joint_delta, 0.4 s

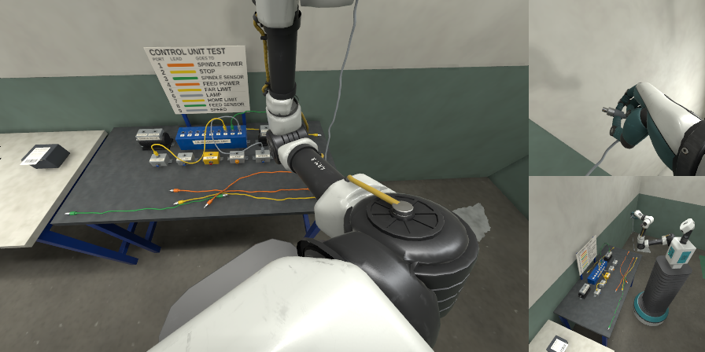R joints 61 16 124 -33 -96 -18, 421 -440 677, 39 -76 -52, 60 -22 77, 2, tips 16 35 106, 18 58 108, 7 45 62, -10 43 55, -22 42 50. Torso joints 438. Base. Head -33 55. Camera 53 -43 730, 48 -31 -82, -54 -84 0

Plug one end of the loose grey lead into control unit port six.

R330537569505538603498t504523487i506476481m500500500r500500500l500500500 B500500500
